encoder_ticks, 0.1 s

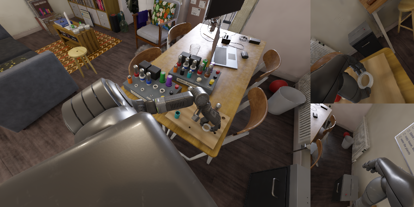R joints 114 38 -75 77 -102 94 -143, 554 -230 1335, 0 0 -100, 100 0 0, 96, tips 15 -12 123, 21 106 124, 4 106 125, -13 107 122, -28 104 102. L joints 16 27 -23 96 53 -70 -38, 433 158 811, 0 0 -100, -51 86 0, 38, tips 15 -21 124, 24 -74 125, 6 -73 125, -10 -40 59, -21 -40 53. Torso joints 369. Base. Head 58 54. Camera 33 61 1451, 31 49 -81, 85 -53 0
3345,2480,1194,2920,890,3119,420,96,15,-12,123,21,106,124,4,106,125,-13,107,122,-28,104,102,2235,2358,1785,3138,2654,1255,1617,38,15,-21,124,24,-74,125,6,-73,125,-10,-40,59,-21,-40,53,369,0,0,2048,2705,2667

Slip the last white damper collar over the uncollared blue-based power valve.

3345,2480,1194,2920,890,3119,420,96,15,-12,123,21,106,124,4,106,125,-13,107,122,-28,104,102,2207,2427,1846,3207,2702,1221,1646,23,16,-36,121,23,-66,124,6,-65,123,-10,-41,57,-21,-41,52,369,0,0,2048,2705,2667
